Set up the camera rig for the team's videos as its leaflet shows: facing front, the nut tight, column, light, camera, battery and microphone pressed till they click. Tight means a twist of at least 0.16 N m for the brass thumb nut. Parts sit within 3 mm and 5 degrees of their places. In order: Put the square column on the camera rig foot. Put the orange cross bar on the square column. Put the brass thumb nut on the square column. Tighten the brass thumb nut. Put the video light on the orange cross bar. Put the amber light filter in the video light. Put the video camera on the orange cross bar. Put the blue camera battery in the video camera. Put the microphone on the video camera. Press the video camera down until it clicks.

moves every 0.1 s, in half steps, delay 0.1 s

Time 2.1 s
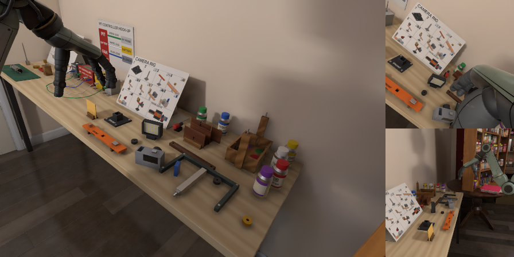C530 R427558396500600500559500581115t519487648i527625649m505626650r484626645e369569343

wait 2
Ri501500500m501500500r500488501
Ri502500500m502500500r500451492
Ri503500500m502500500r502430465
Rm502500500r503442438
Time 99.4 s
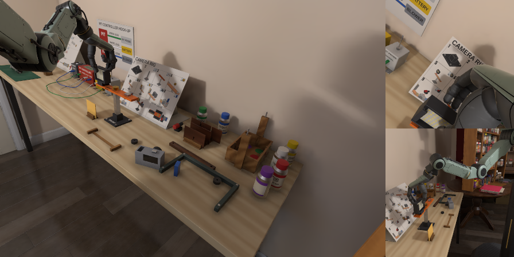C530 R398576507502600497563501578044t520524649i531587650m508587650r487548580e395539399

R491460459505500493500t500509500i500492500
R489472438507500492500t500504500i500495500m500494500
R488486424509498491500t500504500i500495500m500495500
R492502418509500491500t500503500
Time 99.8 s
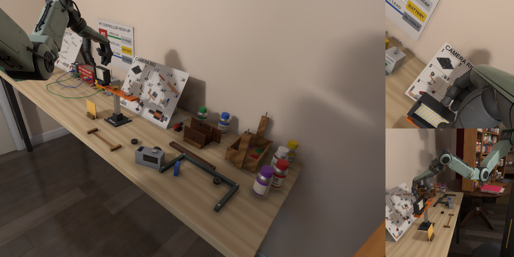C530 R397567499506600502563495578030t520532649i531580650m508581650r487548580e393545394

R493524413509500491500t500501500i500499500
R496552418507500492500t500509498i499495499m500495498r500500498
R498580430505502493500t500502500i500499500m500499500r500500501
R501598440503500494500t500505499i500497499m500497499r500500499
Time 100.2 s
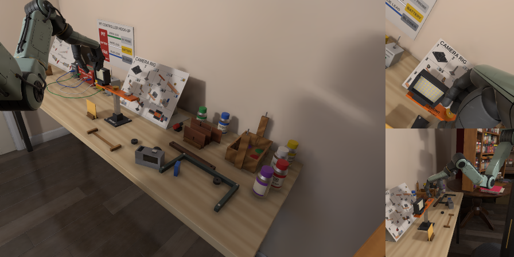C530 R396572482512599510561485577023t520535648i531577650m508577650r487548579e392561377

R504606441504498495500t500497501i500502501m500502501r500500501
R505600443504498495500
R504592445504498495500
R502572453504498498500
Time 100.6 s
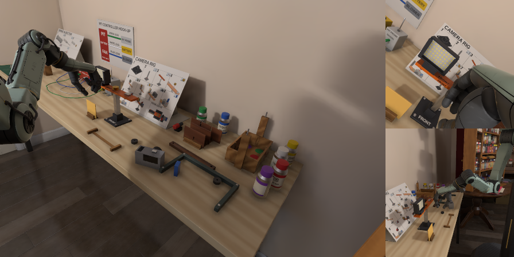C530 R396591470516598513560480577020t520537648i531577650m508576650r487548579e396573357

R502550467504500498500
R501530481502500499500
hold
R502502499
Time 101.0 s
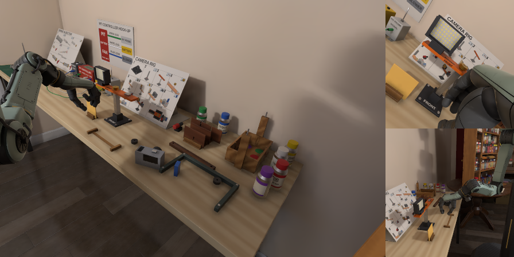C530 R397606461518597517559476577023t520535649i530578650m508577650r487548580e398577346

hold
hold
R497500504
R494502510
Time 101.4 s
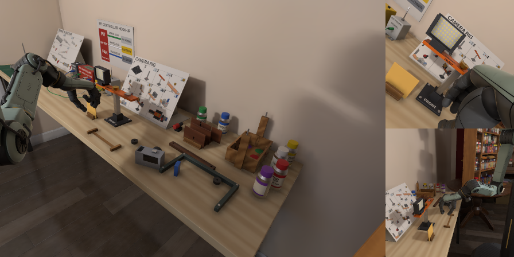C530 R397606461518597516559476577023t520535649i530578650m508577650r487548580e399577346

R488502520
R485502526501500502500
R481502533
R480502534
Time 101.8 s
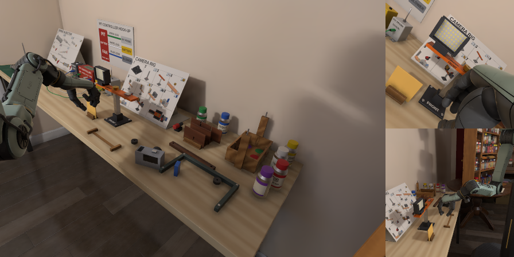C530 R395606465517597516559477577023t520535649i530578650m508577650r487548580e397576350

R479502537
R479504537501500502500
R479502537
R479502537
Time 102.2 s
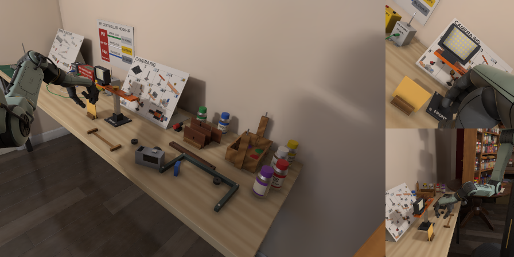C530 R390607473517597516560477577023t520535649i530578650m508577650r487548580e394572357

R479502537501498502500
R480504534502498504500
R481502536
R481502536
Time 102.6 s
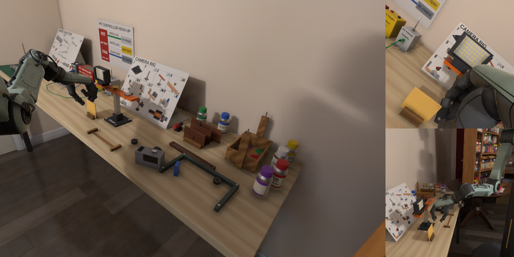C530 R386608481515597517559477577023t520535649i530578650m508577650r487548580e391568365

R480502534503500501500
R481502528
R488500520501500502500
R493500513
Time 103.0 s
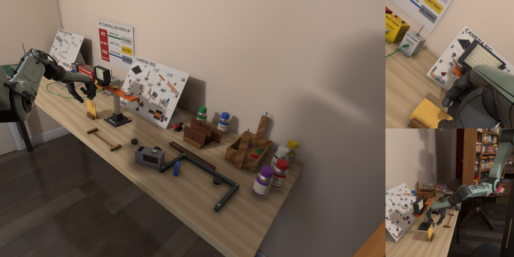C530 R381609489515597518560477577023t520535649i530578650m508577650r487548580e388564372

hold
hold
hold
R501502502
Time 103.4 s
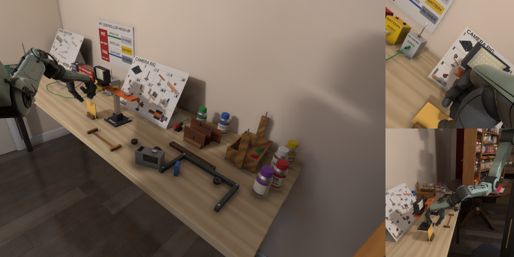C530 R380609490514597518560477577023t520535649i530578650m508577650r487548580e387562373

R502506504
R505508504
R505508504
R504508503
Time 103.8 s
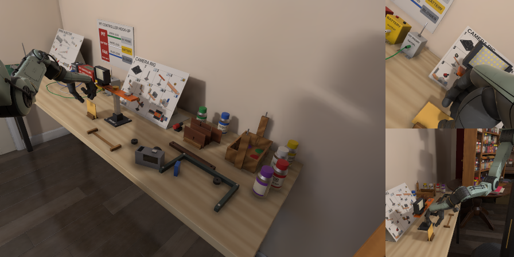C530 R381610491514597518560477577023t520535649i530578650m508577650r487548580e387562374

R504508503
R505508504
R503506505
R503508505
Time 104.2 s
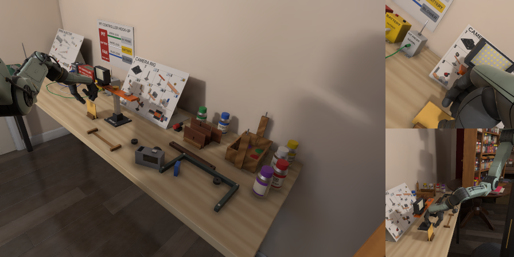C530 R382612492514597518560477577023t520535649i530578650m508577650r487548580e388562374

R505508504
R505508504
R503506505501502502500
R502508504
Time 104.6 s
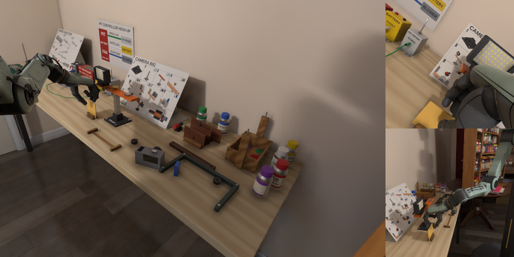C530 R383614493514597518560477577023t520535649i530578650m508577650r487548580e388561375

R504508503
R505508504
R505508504
R505508504
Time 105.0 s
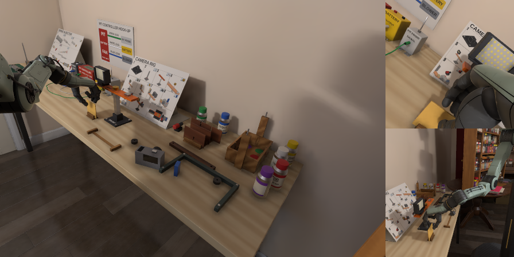C530 R383616494514597518561477576023t520535649i530578650m508577650r487548580e388560376

R503508505498500501500
R502506504
hold
hold
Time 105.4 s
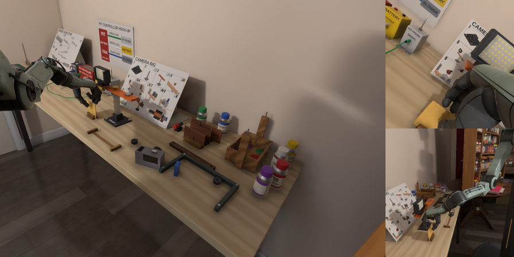C530 R384617495513598517561478577023t520535649i530578650m508577650r487548580e388559378

hold
Rt500504500i500495500m500496500
Rt500505500i500493500m500495500
Rt500505500i500493500m500494500
Rt500504500i500493499m500494500
Rt499504500i500493499m500494500
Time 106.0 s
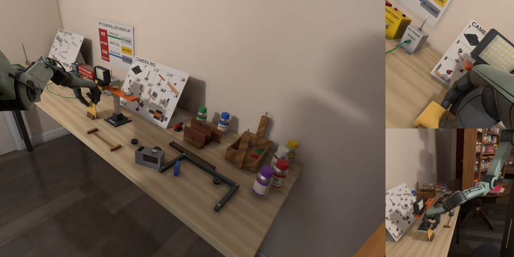C530 R384617495513598517561478576013t520540649i530571651m508572650r487548580e388559378

Rt499504500i500494500m500494500
Rt500504500i500495500m500494500
Rt500505500
Rt500502499i500498499m500499499
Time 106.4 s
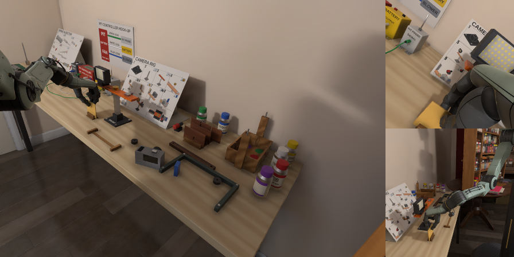C530 R384617495513598517561478576002t519544649i531564651m508565650r487548580e388559378

Rt501506498i499497499m500498498r500500498
Rt501510496i499495498m499496497r500500496
hold
Rt501510497i499494498m499495498r500500496
Rm500495498r500500497
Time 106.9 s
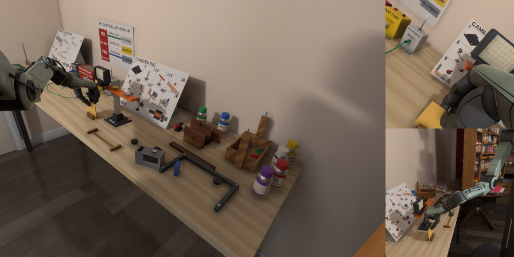C530 R384617495513598517561478576000t519545648i531563650m508564650r487548576e388559378

Rr500500497
Rr500501497
hold
Rr500501497
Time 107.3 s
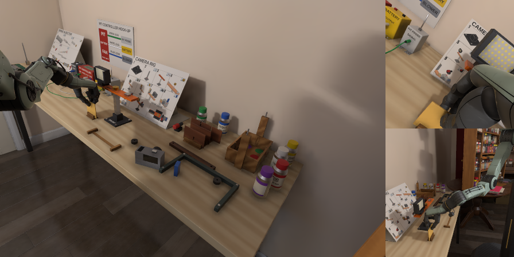C530 R384617495513598517561478576000t519545648i531563650m508563650r487549572e388559378

hold
Rr500501497
hold
R500496500
R499492498r500502499
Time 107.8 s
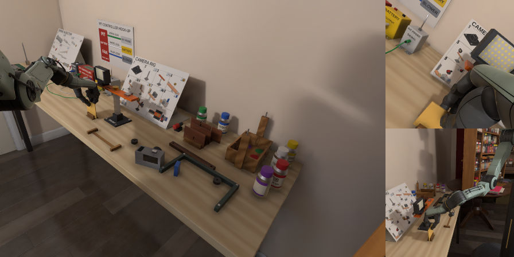C530 R384617495513598517561478576000t519545648i531563650m508563650r487550568e388559378

R498486496
R496480493
R494478489502500499500
R490478485
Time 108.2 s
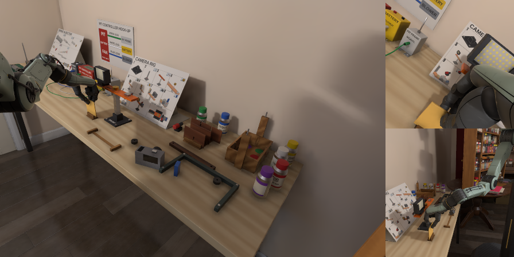C530 R383614494513598518561478576000t519545648i531562650m508563650r487552567e388560377

R485476481501498497500
R483472477
R484468470
R487464464
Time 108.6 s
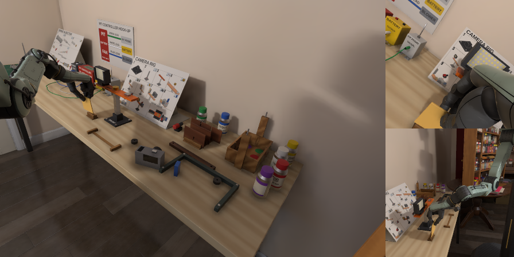C530 R380608490514597519560477577000t519545648i531562650m508563650r487552567e387563373

R487464464
R489470467
R493478479
hold
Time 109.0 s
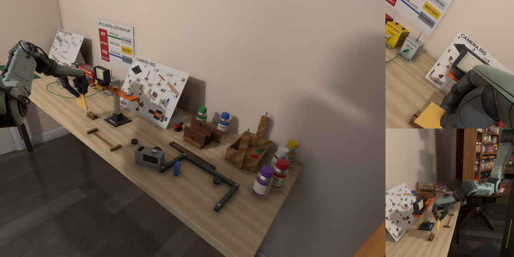C530 R378601482514597519560476577000t519545648i531562650m508563650r487552567e387566367

hold
hold
hold
R499490498
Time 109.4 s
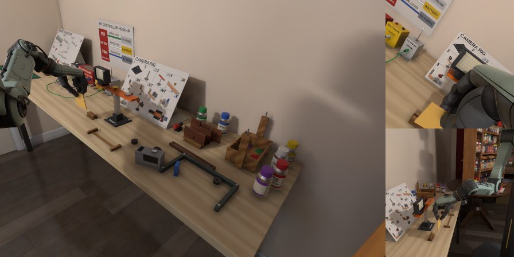C530 R378600482514597518560477577000t519545648i531562650m508563650r487552567e387566367

R500480500
R502466504
R505454504
R508442510
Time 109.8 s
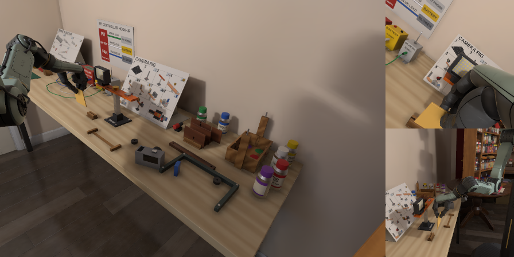C530 R378595482514597518560477577000t519545648i531562650m508563650r487552567e387566368

R510436515
R513432520
R516434521
R517434523
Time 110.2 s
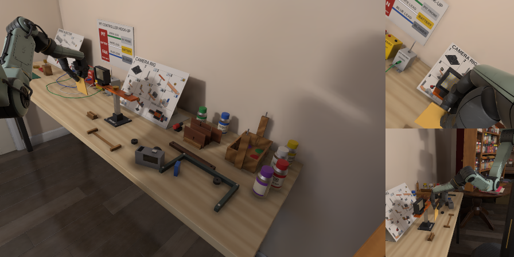C530 R380581486514597519560477577000t519545648i531562650m508563650r487552567e386562373

R518434524t502511497m500497499
R522432531498502501500
R528432539496504502500
R538434548496504505500
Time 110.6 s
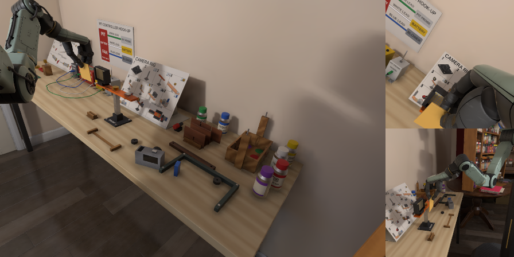C530 R385566492514597517561478576000t519545649i531562650m509564650r487552567e386556381

R545438553496504505500
R542452548496504505500
R534470538496504505500
R523486522
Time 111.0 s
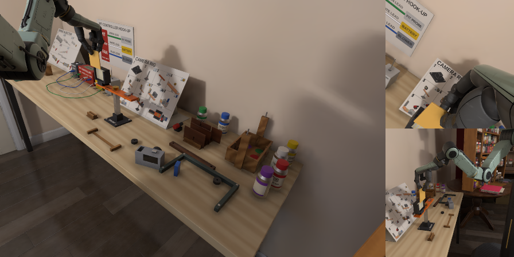C530 R393555503511599513564483575000t520545649i531562650m509564650r487552567e389544394

R509498509
R504502503
hold
hold
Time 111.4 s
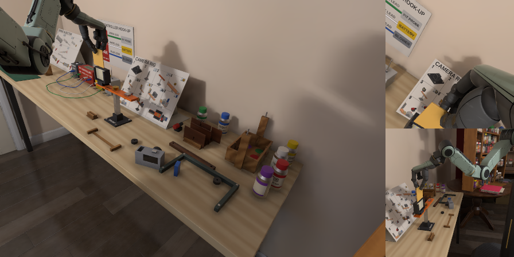C530 R396554505510599512564484575000t520545649i531562650m509564650r487552567e390541397

hold
R499500498
R499504498500502500500
R500506500498504501500
R500506500497504499500m499495498
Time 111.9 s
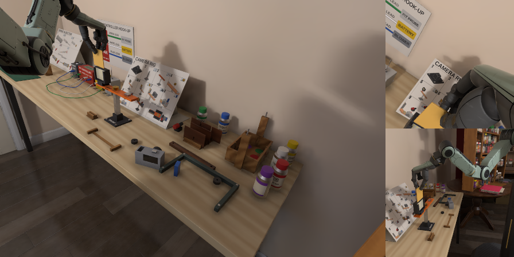C530 R396554505511599512565484575000t520545649i531562650m509564650r487552567e390541397

R502508499
R502510499
R502510499
R499510498
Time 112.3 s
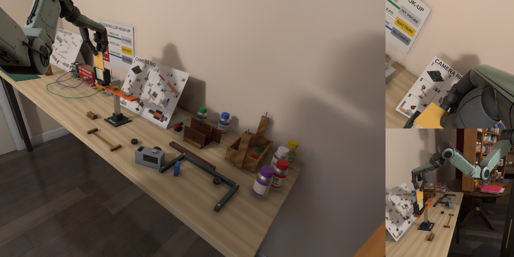C530 R396557505511599511566484574000t519545649i531562650m508563650r487552567e390541397

R499512498
R500512500
R500508500
hold
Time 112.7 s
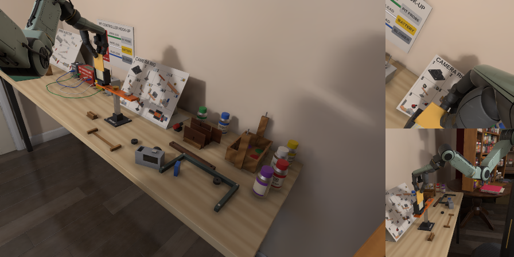C530 R396559505511599511566484574000t519545649i531562650m508563650r487552567e390542396

hold
hold
R500510500
R500520500
R500532500
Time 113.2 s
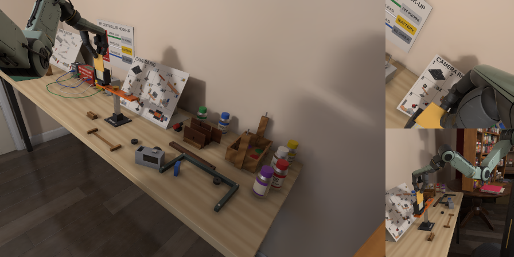C530 R396560505511599511566484574000t519545649i531562650m508563650r487552567e390542396

R500538500
R500538500
R500534500
R500524500
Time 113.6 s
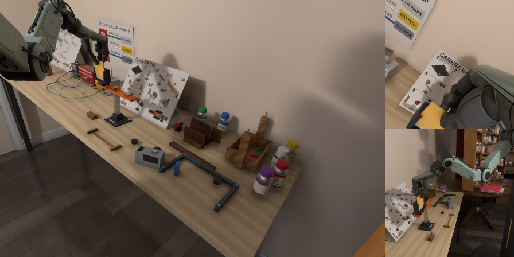C530 R396567505511599511566485574000t519545649i531562650m508563650r487552567e390544394

R499514498
hold
hold
hold
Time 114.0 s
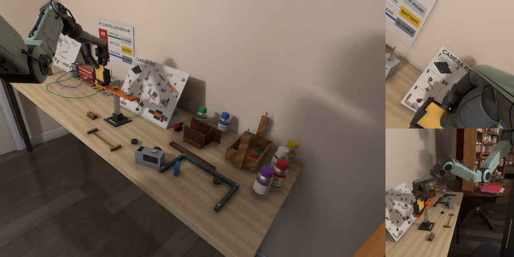C530 R395571505511599511566484574000t519545649i531562650m508563650r487552567e391546393

Rt501508497i499496498m500497498
Rt500503499i500499499m500499499
Rt500499500i500501500m500501500
hold
Rt500499500i500501500m500501500
Rt500499500i500501500m500501500
Rt500497500i500503500m500503500
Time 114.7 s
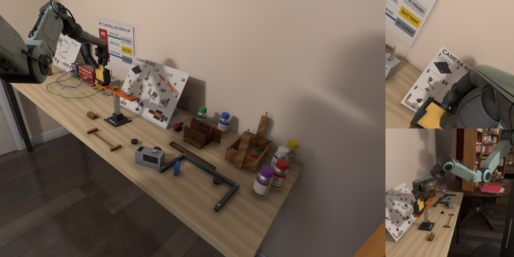C530 R395572505511599511566484574003t519543649i531564650m508565650r487552567e391546393

Rt500494500i500508500m500508500r500498504
Rt500491500i500511500m500511500r500497507
Rt500491500i500511500m500510500r500497508
Rt500495500r500499507
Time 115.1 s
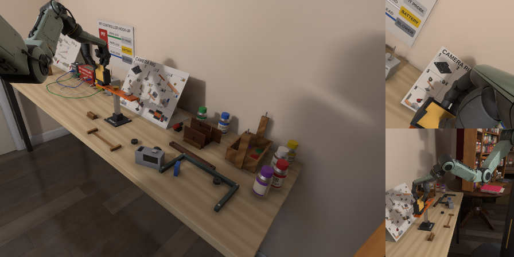C530 R395572505511599511566484574019t519536649i531573650m508575650r487549572e391546393

Rt500499500m500503500r500499505
Rr500500503
Rr500500502
hold
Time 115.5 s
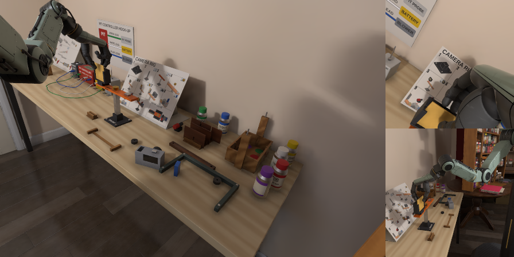C530 R395572505511599511566484574027t519533649i531578650m508579650r487548579e391546393

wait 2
R500496500
R500492500
R501480497
R504472491500502500500t500499500i499502500m500501500
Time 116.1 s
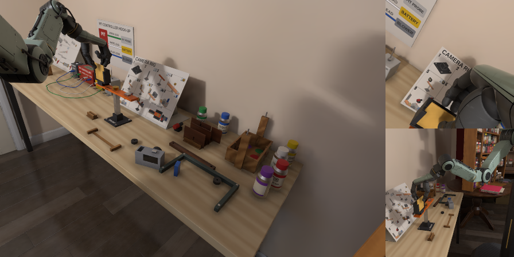C530 R395571505511599511566484574026t519533649i531578650m508579650r487549579e391545393

R523476483499508503500t500496500i499506500m500505500
R545488473499514503500t500492500i500509500m500508500
R570508462497520504500t500490500i500510500m500510500
R588526452496524505500t500489500i500510500m500511500
